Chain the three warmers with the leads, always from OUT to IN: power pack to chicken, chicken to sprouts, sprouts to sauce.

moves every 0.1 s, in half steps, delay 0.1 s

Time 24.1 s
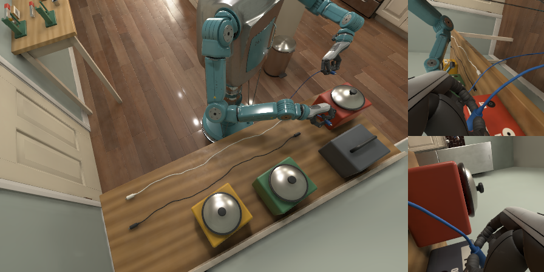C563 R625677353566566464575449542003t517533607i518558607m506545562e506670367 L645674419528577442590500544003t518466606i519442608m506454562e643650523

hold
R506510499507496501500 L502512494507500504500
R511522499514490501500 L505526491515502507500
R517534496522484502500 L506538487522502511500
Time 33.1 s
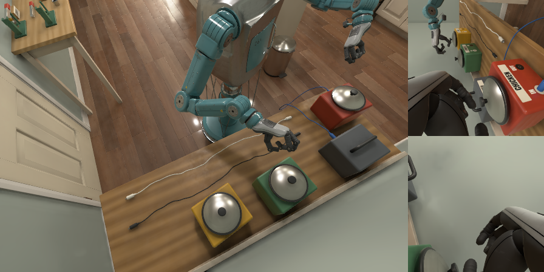C563 R562650308535567435572436473015t518525607i517569607m506543574e472667377 L658650415548567443576501564016t517475607i517431608m506457574e647643520

B488467483
B484456477
B481449473
B479445471
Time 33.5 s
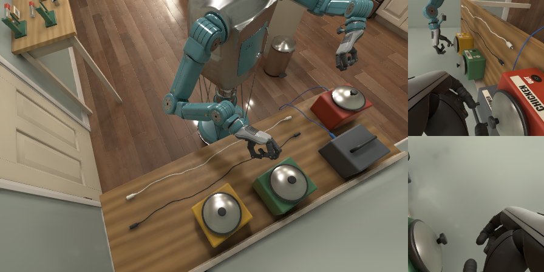C563 R538650298532567433570436469015t518525607i517569607m506543574e448667371 L640650398544567440580501560016t517475607i517431608m506457574e633644502

B479445471
B481449472
B484456476
B487465481
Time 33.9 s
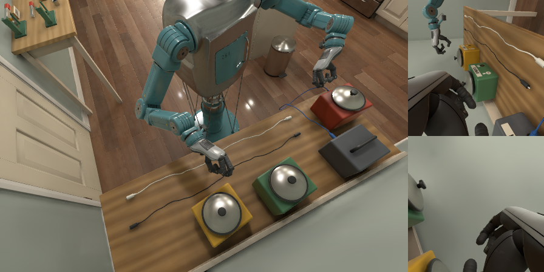C563 R500650285526567431567436463015t518525607i517569607m506543574e419667366 L611650376539567437585500553016t517475607i517431608m506457574e614643481

B491477488
B496490494
hold
hold
